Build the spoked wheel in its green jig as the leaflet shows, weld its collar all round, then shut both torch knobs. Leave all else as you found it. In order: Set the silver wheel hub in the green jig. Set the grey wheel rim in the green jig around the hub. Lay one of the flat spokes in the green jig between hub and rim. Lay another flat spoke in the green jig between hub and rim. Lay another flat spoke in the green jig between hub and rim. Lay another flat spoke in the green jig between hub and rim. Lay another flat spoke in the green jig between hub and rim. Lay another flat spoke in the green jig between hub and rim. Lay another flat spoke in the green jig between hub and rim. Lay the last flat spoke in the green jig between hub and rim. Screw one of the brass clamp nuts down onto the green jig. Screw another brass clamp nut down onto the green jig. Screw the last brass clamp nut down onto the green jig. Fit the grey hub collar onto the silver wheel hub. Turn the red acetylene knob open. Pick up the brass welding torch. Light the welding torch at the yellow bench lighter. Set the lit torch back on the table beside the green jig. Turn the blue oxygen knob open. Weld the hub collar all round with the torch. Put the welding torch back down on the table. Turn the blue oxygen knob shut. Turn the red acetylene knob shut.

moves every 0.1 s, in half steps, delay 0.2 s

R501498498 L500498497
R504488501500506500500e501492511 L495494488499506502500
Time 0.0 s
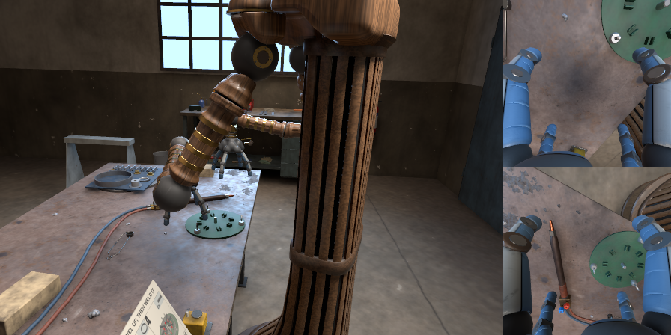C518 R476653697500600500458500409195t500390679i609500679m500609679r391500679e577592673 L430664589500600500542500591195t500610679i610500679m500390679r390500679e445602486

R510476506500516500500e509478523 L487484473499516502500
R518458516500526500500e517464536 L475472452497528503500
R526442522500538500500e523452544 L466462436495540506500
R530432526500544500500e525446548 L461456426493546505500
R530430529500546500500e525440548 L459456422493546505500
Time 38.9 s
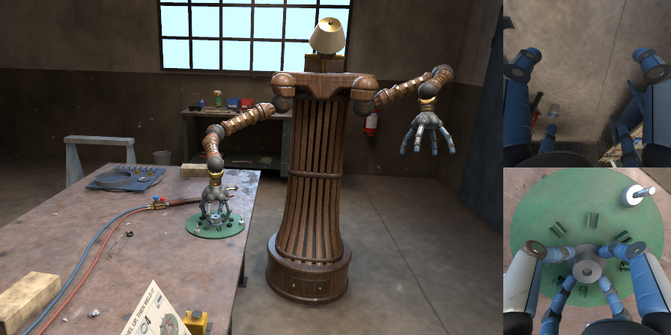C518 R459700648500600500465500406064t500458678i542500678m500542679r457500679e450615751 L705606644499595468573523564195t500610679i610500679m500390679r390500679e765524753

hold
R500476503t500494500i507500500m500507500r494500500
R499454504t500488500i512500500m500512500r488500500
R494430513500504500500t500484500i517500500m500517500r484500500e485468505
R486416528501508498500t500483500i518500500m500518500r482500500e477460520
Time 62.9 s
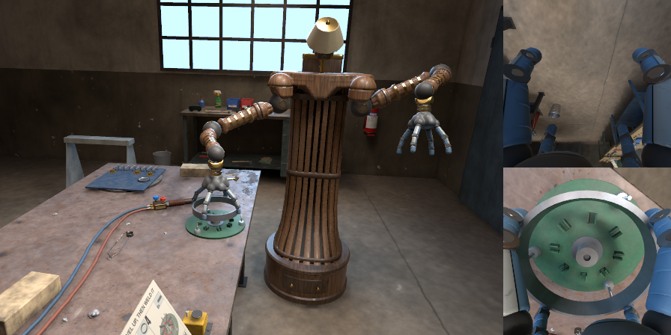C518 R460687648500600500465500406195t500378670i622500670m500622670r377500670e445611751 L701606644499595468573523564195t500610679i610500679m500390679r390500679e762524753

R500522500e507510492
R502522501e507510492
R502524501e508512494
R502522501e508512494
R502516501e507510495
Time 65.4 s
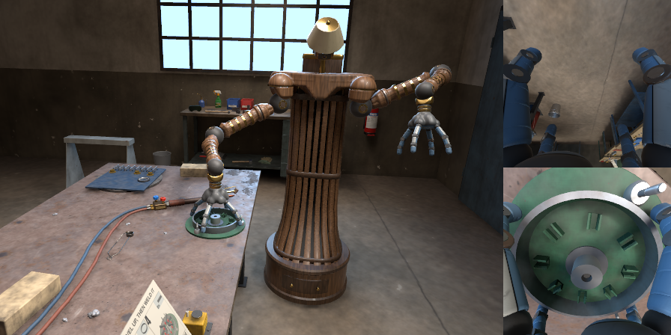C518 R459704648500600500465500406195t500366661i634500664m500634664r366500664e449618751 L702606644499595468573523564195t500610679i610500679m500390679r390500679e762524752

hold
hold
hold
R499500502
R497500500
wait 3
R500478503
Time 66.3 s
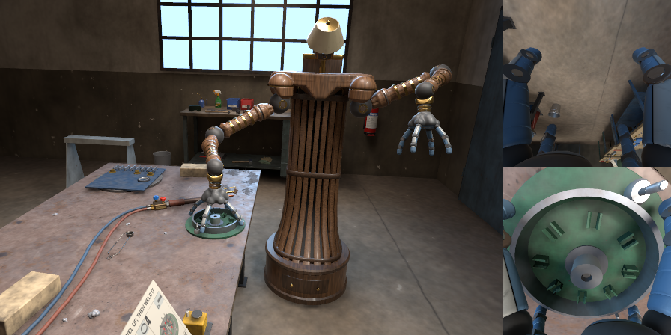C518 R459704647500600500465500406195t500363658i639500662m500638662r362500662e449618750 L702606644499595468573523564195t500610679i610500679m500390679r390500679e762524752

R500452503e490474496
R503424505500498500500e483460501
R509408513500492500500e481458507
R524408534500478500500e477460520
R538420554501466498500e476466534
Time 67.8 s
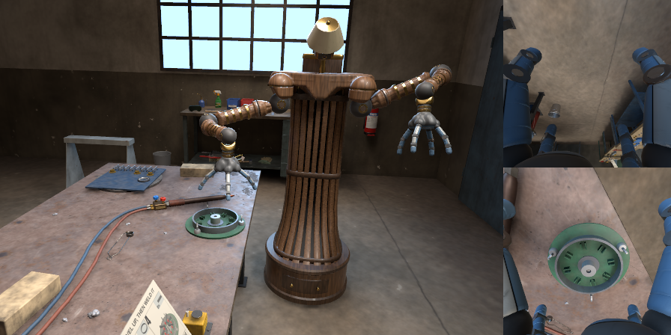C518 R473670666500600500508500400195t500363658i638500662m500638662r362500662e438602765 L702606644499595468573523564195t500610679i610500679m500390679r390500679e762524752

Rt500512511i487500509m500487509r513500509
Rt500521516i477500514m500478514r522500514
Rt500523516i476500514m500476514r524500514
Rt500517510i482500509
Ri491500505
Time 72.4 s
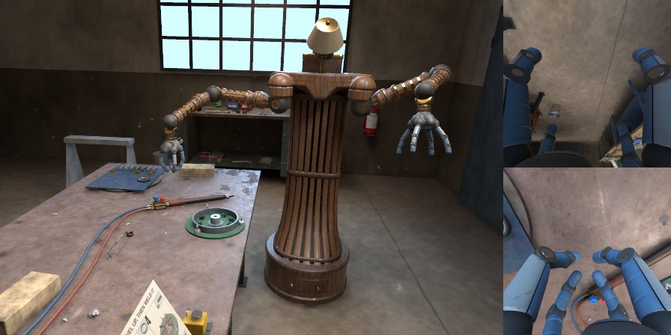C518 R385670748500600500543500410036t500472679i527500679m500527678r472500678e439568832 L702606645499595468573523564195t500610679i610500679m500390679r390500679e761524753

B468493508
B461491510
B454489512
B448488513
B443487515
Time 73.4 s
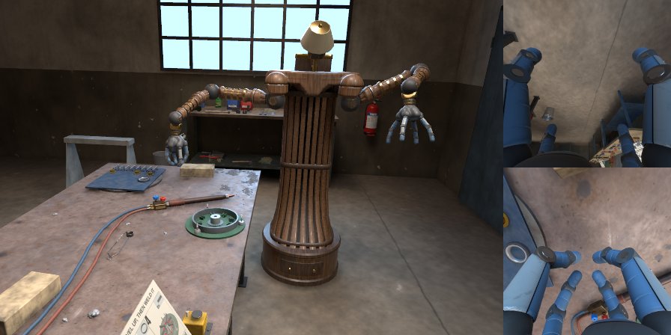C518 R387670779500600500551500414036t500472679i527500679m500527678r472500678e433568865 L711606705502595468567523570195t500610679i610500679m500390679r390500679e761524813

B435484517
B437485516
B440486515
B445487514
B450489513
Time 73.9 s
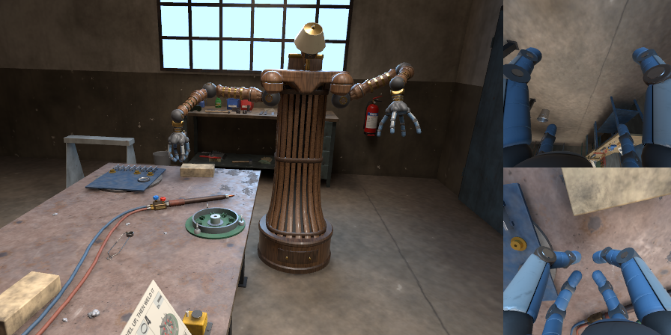C518 R385670804500600500556500417036t500472679i527500679m500527678r472500678e425568895 L713606753504595468562523575195t500610679i610500679m500390679r390500679e755524868

B456490511
B463491510
B471493508
B479496505
B488497503
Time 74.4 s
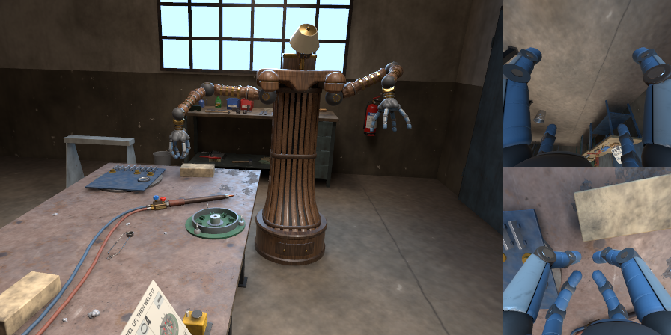C518 R383670819500600500560500420036t500472679i527500679m500527678r472500678e420568911 L714606781505594468559523577195t500610679i610500679m500390679r390500679e751524898

R504496498500500500500 B495498502
B496493502
B491483502
B484470504
B479460506
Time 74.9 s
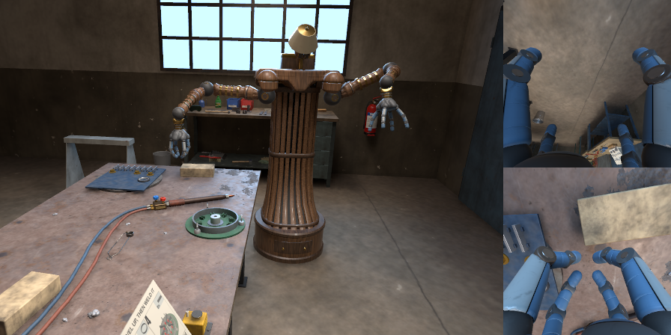C518 R382669820500600500561500420036t500472679i527500679m500527678r472500678e418568913 L713607785505595468558523578195t500610679i610500679m500390679r390500679e749524903

B475453507
R495504503 B472448508
B471446508
B472448508
B474452508
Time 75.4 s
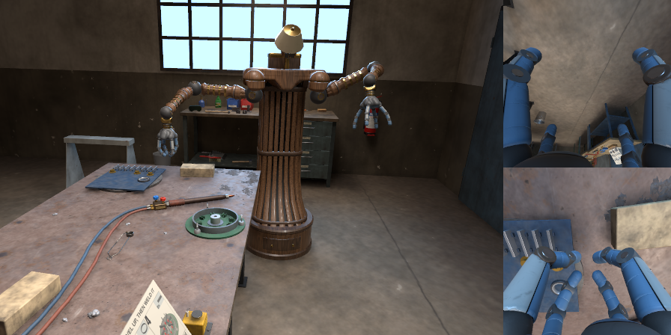C518 R359670828500600500562500422036t500472679i527500679m500527678r472500678e395568921 L690606801506595468556523579195t500610679i610500679m500390679r390500679e726524918

B478458507
B482466505
B487476504
B493488502
hold
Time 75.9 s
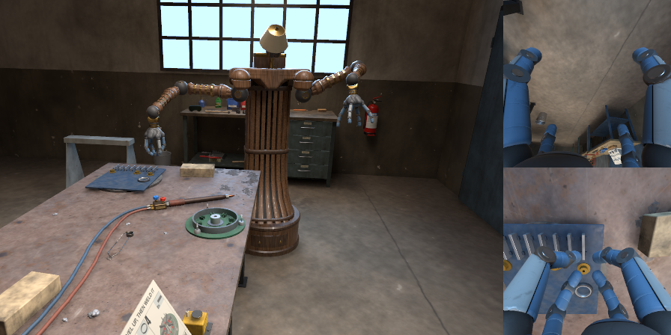C518 R337670833500600500564500424036t500472679i527500679m500527678r472500678e370568927 L669606815508595468554523581195t500610679i610500679m500390679r390500679e701525933

hold
hold
hold
hold
hold
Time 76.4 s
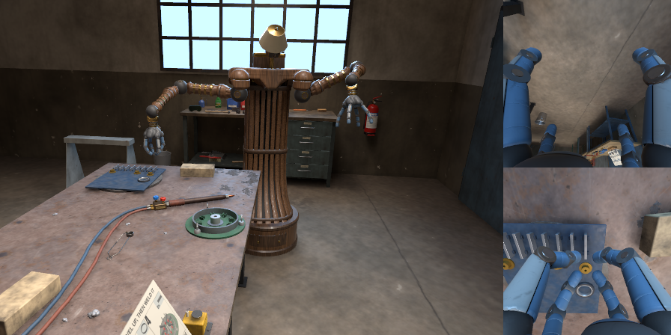C518 R337669833500600500565500424036t500472679i527500679m500527678r472500678e367568928 L669607815507595468554523581195t500610679i610500679m500390679r390500679e698525935

hold
hold
R503500503
R503514505
R502530507
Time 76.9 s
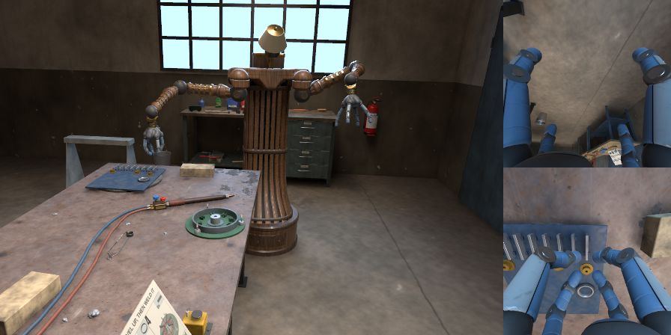C518 R336670834500600500565500424036t500472679i527500679m500527678r472500678e366568928 L668606816507595468554523581195t500610679i610500679m500390679r390500679e698524935

R501546508500502500500
R502554507e498528490
R503546503
R502532501
R502522501
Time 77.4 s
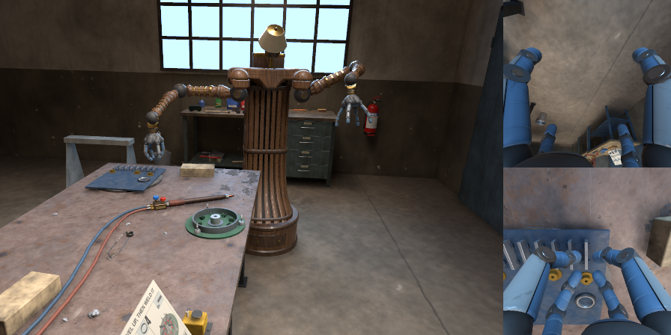C518 R336681835501600500564500423036t500472679i527500679m500527678r472500678e366574928 L668606816507595468554523581195t500610679i610500679m500390679r390500679e698524935

R503514503
R502506504
hold
hold
hold
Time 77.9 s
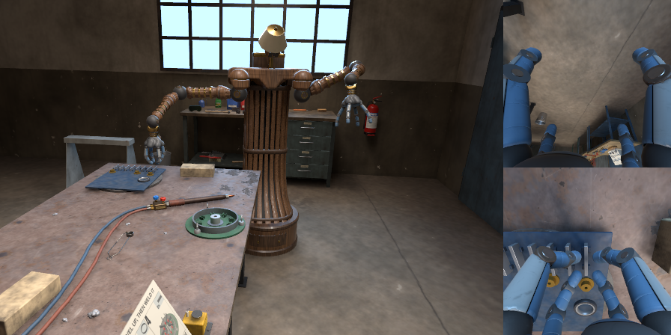C518 R336686835500600500564500423036t500472679i527500679m500527678r472500678e366577927 L668606816507595468554523581195t500610679i610500679m500390679r390500679e698524935

R499516502
R497534503
R500536503
R500528503
R502522501e499508489
R502516501e499504492
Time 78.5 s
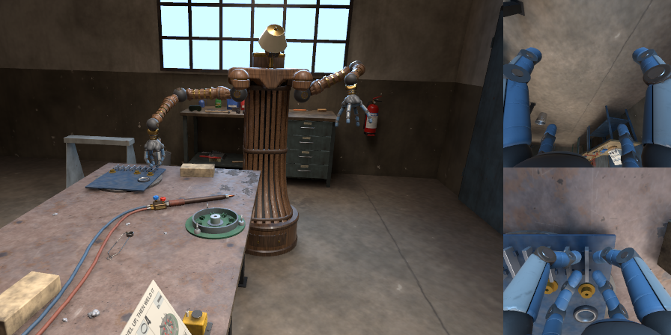C518 R336692835500600500564500423036t500472679i527500679m500527678r472500678e366582926 L668606816507595468554523581195t500610679i610500679m500390679r390500679e698524935

R502506501
R503502503
hold
Rt500503500i498500500m500498500r502500500
Rt500505500i495500500m500496500r504500500
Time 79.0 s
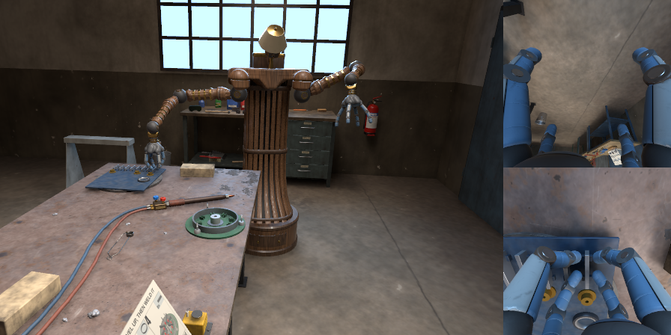C518 R336697835500600500564500423036t500472679i527500679m500527678r472500678e366583925 L668606816507595468554523581195t500610679i610500679m500390679r390500679e698525935

Rt500505500
Rt500505500i495500500m500496500r504500500
Rt500505500i495500500m500496500r504500500
Rt500505500i495500500m500496500r504500500
Rt500505500i495500500m500495500r504500500
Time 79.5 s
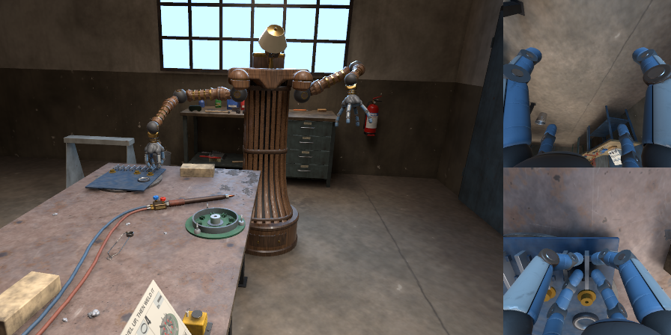C518 R336697835500600500564500423027t500477679i523500679m500524679r476500678e366583925 L668606816507595468554523581195t500610679i610500679m500390679r390500679e698525935

Rt500505500i499500499m500495500r504500500
Rt500501500i500500499m500495500r505500500
Rm500495500r505500500
Rm500500499r505500500
Rt500506497i493500497m499495497r504500497
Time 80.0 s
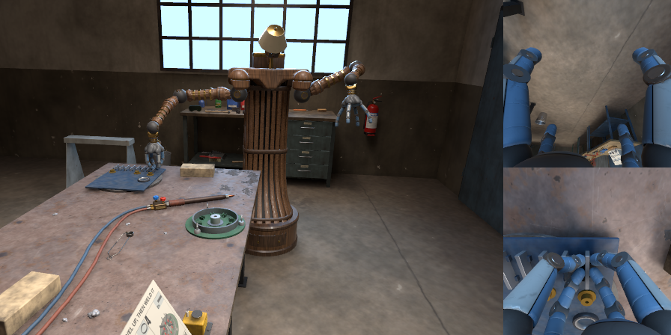C518 R336697835500600500564500423016t500483680i520500679m500518679r481500679e366583925 L668606816507595468554523581195t500610679i610500679m500390679r390500679e698525935

Rt500512494i485500492m499487492r512501492
Rt500517490i477500487m499479487r519501487
Rt500517490m498479487r519501488
Ri478497487m496483490r515504491
Rm494484490
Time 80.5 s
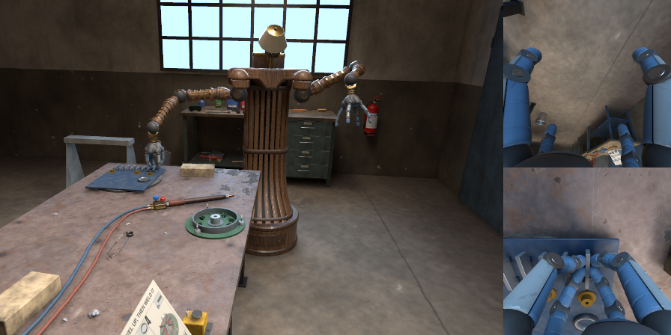C518 R336697836500600501564500423009t500484679i519502679m504513677r488497676e366583925 L668606816507595468554523581195t500610679i610500679m500390679r390500679e698525935

Rm494484491r513505492
Ri479496487
R501492496
R501478496
R501460496i482497489m493484490r514506491
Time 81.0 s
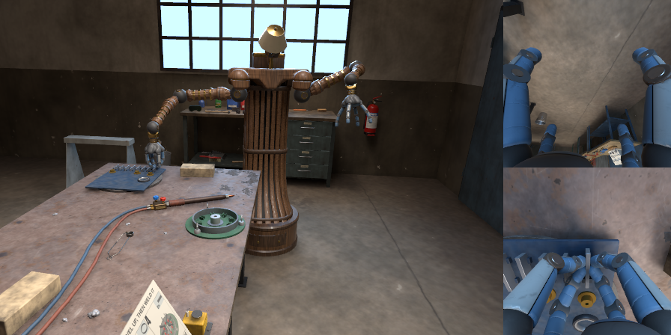C518 R336697836500600501564500423007t500485678i516501677m504512676r489496675e366583925 L668606816507595468554523581195t500610679i610500679m500390679r390500679e698525935

R502440501t500510495i489496494m493490494r508506496
R500420503e500452513
R502410504t500511494i488496493m493488493r509506494e501446514
R500416503t500513493i486495492m493486492r512506493e502444507
R502436501t500514492i484495490m493483490r514506491e501450496
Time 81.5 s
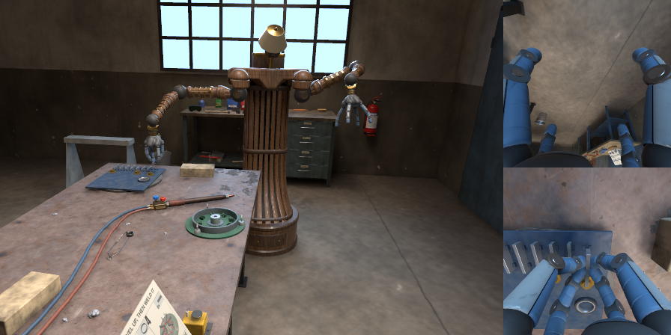C518 R336682835500600500564500423007t500486678i516502677m503513677r488497676e366576927 L668606816507595468554523581195t500610679i610500679m500390679r390500679e698524935

R502458501t500514491i483495490m493482489r515506491e503460497
R502478501r515507491e501480496
Rm492483489
hold
hold
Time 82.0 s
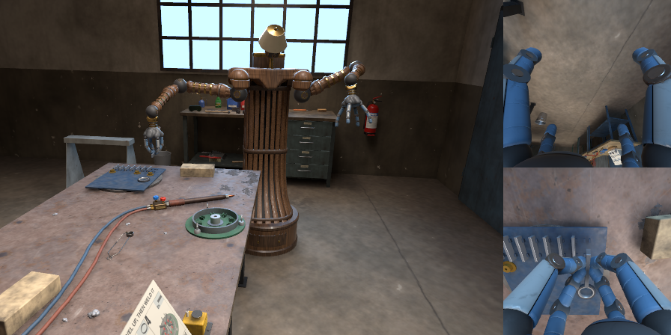C518 R336670835500600500564500423007t500486678i515502677m503513677r488497676e367565929 L668606816507595468554523581195t500610679i610500679m500390679r390500679e698524935

R502496501
R502496501
hold
R500496503
Ri484494490m491483489r515508490
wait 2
B501503499
Ri484493491m490482489r514509491 B506511498
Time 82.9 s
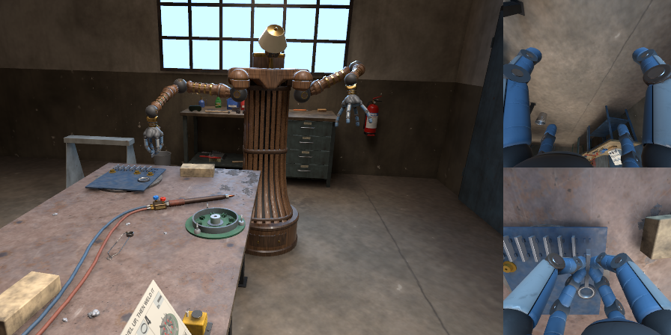C518 R336670835500600500564500423007t500486678i515502677m503513676r488497676e367565929 L668606816507595468554523581195t500610679i610500679m500390679r390500679e698524935

B513522496
B519534495
B524543493
B527549492
B529553491
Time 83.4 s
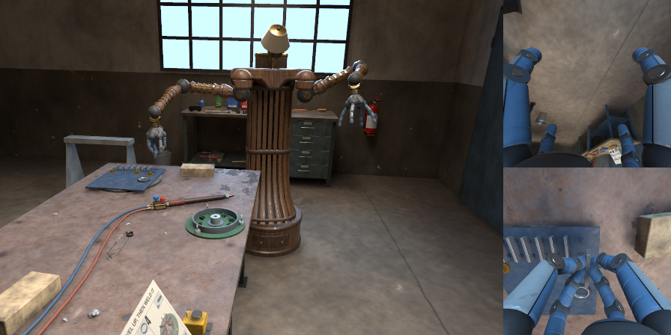C518 R343670834501600500563500422007t500486678i515502677m503513677r488497676e376564926 L675605811507594468555523580195t500610679i610500679m500390679r390500679e707525929

B529553491
Ri485492491m489482489r515510491 B528550492
B526546493
B522539493
B516529495
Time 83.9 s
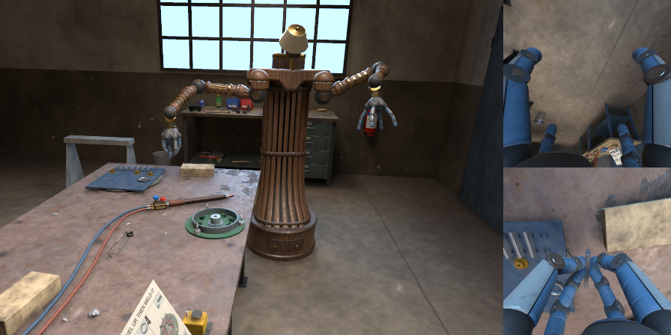C518 R370669826500600500561500420007t500486678i515502677m503513677r488497676e405565918 L701606792506595468558523579195t500610679i610500679m500390679r390500679e736524911

B510518497
hold
Rm488482488r515511490 B504501499
B510501497
B517504495
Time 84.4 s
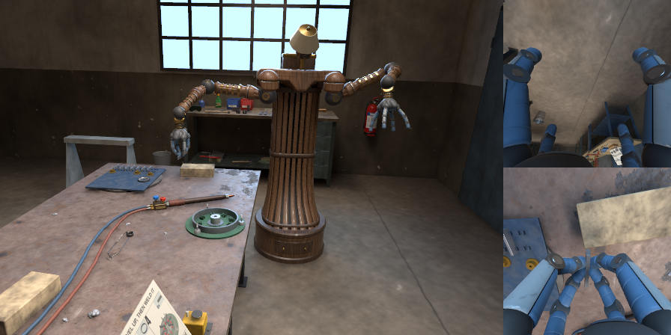C518 R383669822500600500559500419007t500486678i515502677m503513677r488497676e419564914 L714607783505595468559523578195t500610679i610500679m500390679r390500679e750524901

B523506494
Ri486491491r515512490 B530507492
B536508490
B541510489
B545510488
